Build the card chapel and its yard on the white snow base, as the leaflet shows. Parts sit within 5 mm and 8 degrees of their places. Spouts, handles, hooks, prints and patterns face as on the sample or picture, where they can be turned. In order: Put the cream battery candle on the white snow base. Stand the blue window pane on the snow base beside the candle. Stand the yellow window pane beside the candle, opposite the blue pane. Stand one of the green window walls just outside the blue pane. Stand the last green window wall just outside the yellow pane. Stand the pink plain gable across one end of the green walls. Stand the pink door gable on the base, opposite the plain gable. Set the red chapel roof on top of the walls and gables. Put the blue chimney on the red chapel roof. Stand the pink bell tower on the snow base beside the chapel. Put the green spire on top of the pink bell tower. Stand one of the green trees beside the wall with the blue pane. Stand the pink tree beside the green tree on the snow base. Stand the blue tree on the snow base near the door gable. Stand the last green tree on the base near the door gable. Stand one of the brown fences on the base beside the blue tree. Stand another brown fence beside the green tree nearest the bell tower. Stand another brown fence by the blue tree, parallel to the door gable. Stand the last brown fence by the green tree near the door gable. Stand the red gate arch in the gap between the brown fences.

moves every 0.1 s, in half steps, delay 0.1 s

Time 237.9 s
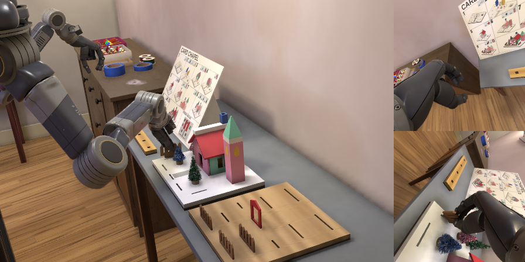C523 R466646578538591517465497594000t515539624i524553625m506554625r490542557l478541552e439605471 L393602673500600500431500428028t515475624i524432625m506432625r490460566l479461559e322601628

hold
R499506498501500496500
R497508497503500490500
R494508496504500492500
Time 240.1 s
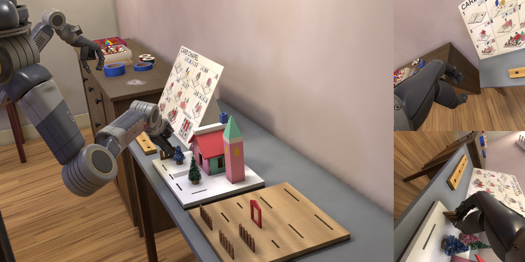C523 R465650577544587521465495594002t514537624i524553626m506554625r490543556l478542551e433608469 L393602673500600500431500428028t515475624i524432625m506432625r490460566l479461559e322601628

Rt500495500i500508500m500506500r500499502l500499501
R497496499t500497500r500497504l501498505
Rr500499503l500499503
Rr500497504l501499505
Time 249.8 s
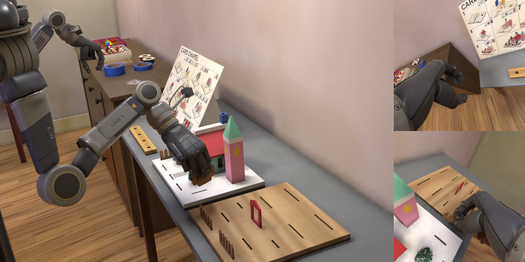C523 R492634511523596513556498417000t515539624i524553626m507554626r490541558l478541553e415617472 L393602672500600500431500428028t515475624i524432625m506432625r490460566l479461559e322601628

R477506547500534500500
R481526537500526500500
R487546524500518500500e507500519
R493544509e498502507
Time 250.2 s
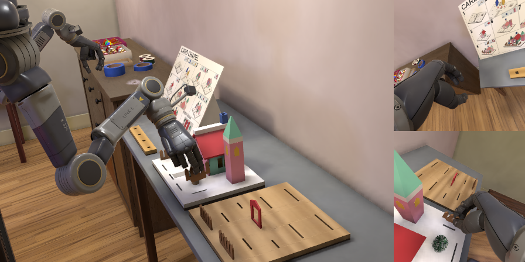C523 R488638520526596507536497407000t515539624i524553626m507554626r490541558l478541553e424616480 L393602673500600500431500428028t515475624i524432625m506432625r490460566l479461559e322601628

R498530501t502508498i499496499m499495498r500501499
R499516498
R499504498500500500500
hold
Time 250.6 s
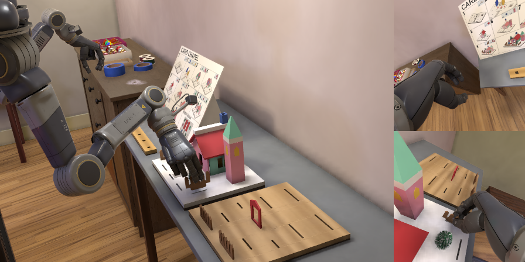C523 R488644521526596507534497406000t516539625i524554626m506553626r490542557l478541553e423616480 L393602672500600500431500428028t515475624i524432625m506432625r490460566l479461559e322601628

hold
R499502496501496497500
R499504496501494496500
R499506496501492496500
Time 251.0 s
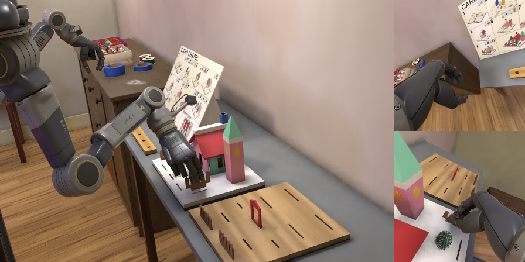C523 R488645520527596507536497407000t516539625i524554626m506553626r490542557l478541553e422616480 L393602673500600500431500428028t515475624i524432625m506432625r490460566l479461559e322601628

R499506496501492496500
R499506496
R499504498
R499504498
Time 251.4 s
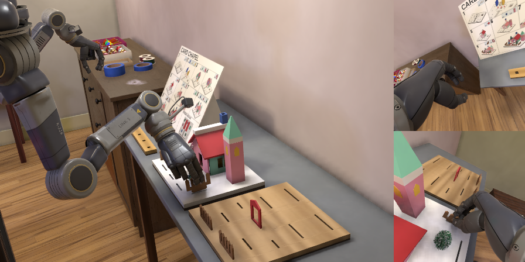C523 R488646520529595509540496408000t516539625i524554626m506553626r490542557l478541553e419618479 L393602673500600500431500428028t515475624i524432625m506432625r490460566l479461559e322601628

R497504499
R497504497
R497504497
R499504498498500505500
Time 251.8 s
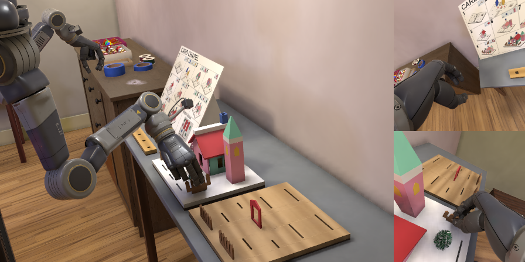C523 R488647520529595508539496408000t516539625i524554626m506553626r490542557l478541553e418618479 L393602673500600500431500428028t515475624i524432625m506432625r490460566l479461559e322601628

R502504499496500508500
R504506501496500508500t500508497m500497498
R503508501498500505500
R502504499499500503500
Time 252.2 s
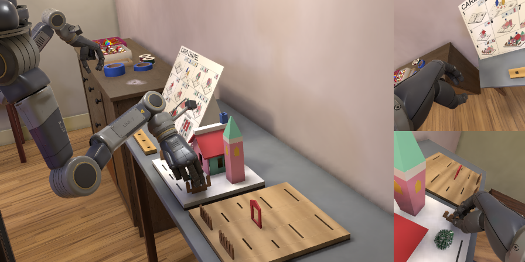C523 R488648520525597506540496408000t516539625i524554626m506553625r490542557l478541553e421617480 L393602673500600500431500428028t515475624i524432625m506432625r490460566l479461559e322601628

hold
hold
hold
R499496498
R499490498
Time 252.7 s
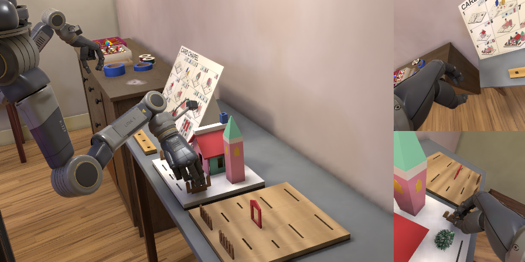C523 R488648520524597506540496408000t515539624i524554626m506553625r490542557l478541553e422617480 L393602673500600500431500428028t515475624i524432625m506432625r490460566l479461559e322601628

R499486498
R497484499
R497490499
hold
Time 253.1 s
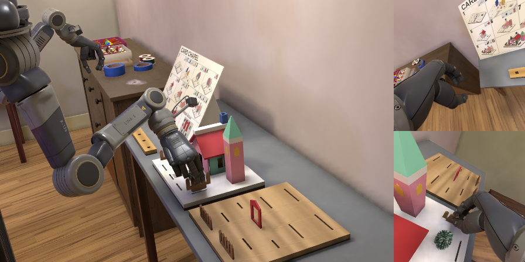C523 R488645520524597506540496408000t515539624i524554626m506554625r490542557l478541553e422616480 L393602673500600500431500428028t515475624i524432625m506432625r490460566l479461559e322601628

R499498498
hold
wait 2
R497502497501502497500
R497504497502504495500
